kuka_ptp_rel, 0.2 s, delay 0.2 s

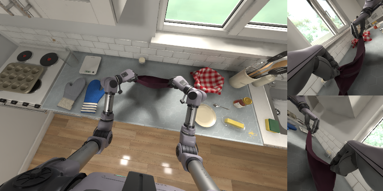R joints 14 2 102 49 -64 -46, 587 -128 161, 37 37 -85, 59 62 53, 0, tips 14 37 124, 21 49 125, 5 48 126, -11 47 122, -28 48 110. L joints 14 2 102 49 -65 -45, 585 128 161, 37 -37 -85, -59 61 -52, 0, tips 14 -37 124, 21 -50 125, 5 -48 126, -11 -47 122, -28 -48 110. Torso joints 702. Base. Camera 215 9 797, 36 6 -93, 16 -99 0

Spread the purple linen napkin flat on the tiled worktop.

R: PTP_REL {A1 -3.89, A2 -1.39, A3 1.63, A4 -3.33, A5 -2.30, A6 -1.27}
R: GRIP(0.3)
L: PTP_REL {A1 -4.21, A2 -1.62, A3 1.87, A4 -3.72, A5 -1.89, A6 -1.42}
